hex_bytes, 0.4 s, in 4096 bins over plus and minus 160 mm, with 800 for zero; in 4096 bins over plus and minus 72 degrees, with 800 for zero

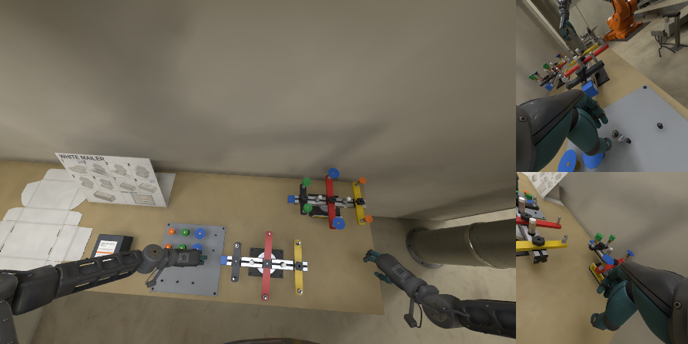R 427 783 -42, 0 100 1, -42 -1 91, 38, tips 15 20 124, 24 73 126, 6 74 125, -10 40 66. L -273 917 -23, 0 100 1, -100 0 -4, 26, tips 14 -26 124, 24 -67 126, 6 -68 125, -10 -40 66. Base. Camera 1837, 0 92 40, 100 0 0

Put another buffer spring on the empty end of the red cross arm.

8008008008008008009AE8008008008008008008008008008008008007F880C821804806807B95800800800800800800800800800800800800800800800
